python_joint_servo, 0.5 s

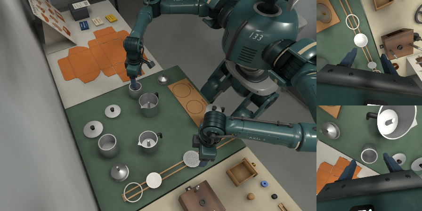R joints 81 43 -83 93 -97 92 -88, 498 -210 908, 0 0 -100, 68 74 0, 80. L joints 109 53 -111 100 100 -83 10, 470 270 961, 0 0 -100, 56 83 0, 70. Torso joints 371. Base. Camera 750 447 1674, -28 -50 -82, -87 49 0
right.servo_j([1.413, 0.745, -1.441, 1.620, -1.686, 1.600, -1.534])
right.gripper.move(0.080)
left.servo_j([1.900, 0.920, -1.937, 1.743, 1.748, -1.443, 0.176])
left.gripper.move(0.070)
torso.move(0.371)
base.move(0.000, 0.000, 0.000)

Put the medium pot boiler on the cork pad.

right.servo_j([1.378, 0.751, -1.452, 1.572, -1.711, 1.559, -1.534])
